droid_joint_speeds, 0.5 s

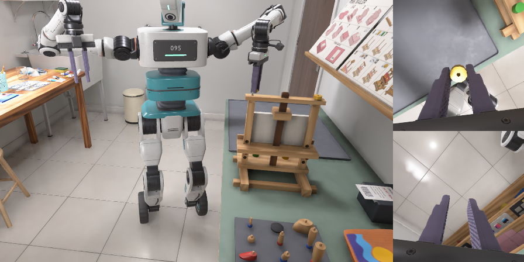R joints 146 88 -108 122 -70 114 -157, 312 -395 1077, 14 3 -99, -26 97 0, 30. L joints -10 121 22 123 -60 82 87, 339 329 1018, 0 0 -100, 74 -67 0, 26. Torso joints 327. Base. Camera 1436 -193 1379, -87 21 -44, 22 98 3

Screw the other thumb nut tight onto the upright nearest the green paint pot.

[0.00, 0.00, 0.00, 0.00, 0.00, 0.00, 0.00, 0.76, 0.00, 0.00, 0.00, 0.00, 0.00, 0.00, 0.00, 1.00, 0.000, 0.000, 0.000, -0.488]
